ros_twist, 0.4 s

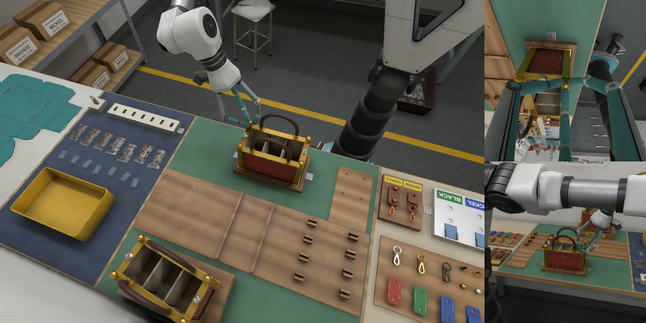R 335 -327 136, -6 40 -91, -95 26 18, 11, tips 0 -11 198, 11 6 199, -10 6 199. Base. Camera 773 -84 740, -44 -28 -86, -49 87 -4

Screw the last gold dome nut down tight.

twist: {linear: {x: -0.002, y: 0.000, z: -0.001}, angular: {x: -0.14, y: 0.85, z: -1.90}}
gripper: {position: 0.000}
thumb: {thumb_x: 0.000, thumb_y: 0.000, thumb_z: 0.000}
index: {index_x: 0.000, index_y: 0.000, index_z: 0.000}
middle: {middle_x: 0.000, middle_y: 0.000, middle_z: 0.000}
cmd_vel: {linear: {x: 0.000, y: 0.000}, angular: {z: 0.000}}
